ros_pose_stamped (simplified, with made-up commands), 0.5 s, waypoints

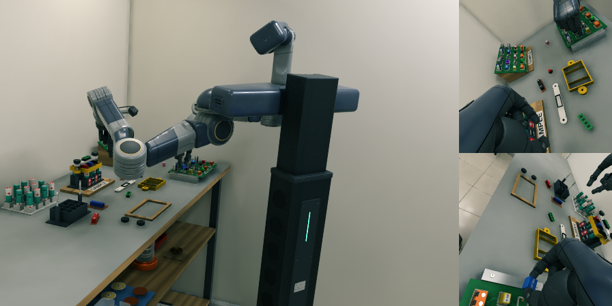R 490 77 70, -1 0 -100, -39 92 1, 7, tips 15 31 125, 16 60 126, 7 46 63, -10 43 55, -22 42 51. L 407 411 168, -1 0 -100, -82 58 0, 11, tips 15 -28 124, 15 -65 125, 6 -43 74, -10 -40 66, -21 -39 59. Base. Camera -1182 1041 650, 79 -56 -26, -56 -82 9
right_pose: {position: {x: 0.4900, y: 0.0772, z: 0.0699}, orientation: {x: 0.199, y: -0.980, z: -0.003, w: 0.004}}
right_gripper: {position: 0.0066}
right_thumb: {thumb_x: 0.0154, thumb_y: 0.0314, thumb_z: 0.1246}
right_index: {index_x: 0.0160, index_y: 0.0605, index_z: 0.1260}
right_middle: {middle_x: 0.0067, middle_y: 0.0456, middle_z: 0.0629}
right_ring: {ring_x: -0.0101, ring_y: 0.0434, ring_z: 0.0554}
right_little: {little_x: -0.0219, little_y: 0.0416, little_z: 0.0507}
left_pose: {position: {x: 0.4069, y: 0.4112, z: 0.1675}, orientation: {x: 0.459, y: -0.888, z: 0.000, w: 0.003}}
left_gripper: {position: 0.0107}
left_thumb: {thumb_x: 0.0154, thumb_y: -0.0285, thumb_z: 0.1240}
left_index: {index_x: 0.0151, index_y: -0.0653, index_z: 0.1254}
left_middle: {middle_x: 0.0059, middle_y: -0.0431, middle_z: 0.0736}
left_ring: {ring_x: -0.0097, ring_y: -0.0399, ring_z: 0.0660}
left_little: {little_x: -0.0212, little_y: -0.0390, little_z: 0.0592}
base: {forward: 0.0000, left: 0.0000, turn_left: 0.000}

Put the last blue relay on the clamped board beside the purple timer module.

right_pose: {position: {x: 0.5129, y: 0.0623, z: 0.0589}, orientation: {x: 0.345, y: -0.938, z: 0.002, w: 0.005}}
right_gripper: {position: 0.0000}
right_thumb: {thumb_x: 0.0168, thumb_y: 0.0428, thumb_z: 0.1217}
right_index: {index_x: 0.0176, index_y: 0.0492, index_z: 0.1224}
right_middle: {middle_x: 0.0067, middle_y: 0.0447, middle_z: 0.0635}
right_ring: {ring_x: -0.0102, ring_y: 0.0437, ring_z: 0.0553}
right_little: {little_x: -0.0213, little_y: 0.0412, little_z: 0.0512}
left_pose: {position: {x: 0.4069, y: 0.4111, z: 0.1676}, orientation: {x: 0.458, y: -0.889, z: 0.000, w: 0.003}}
left_gripper: {position: 0.0101}
left_thumb: {thumb_x: 0.0155, thumb_y: -0.0285, thumb_z: 0.1240}
left_index: {index_x: 0.0156, index_y: -0.0648, index_z: 0.1253}
left_middle: {middle_x: 0.0057, middle_y: -0.0433, middle_z: 0.0738}
left_little: {little_x: -0.0213, little_y: -0.0389, little_z: 0.0589}
base: {forward: 0.0001, left: 0.0000, turn_left: 0.000}
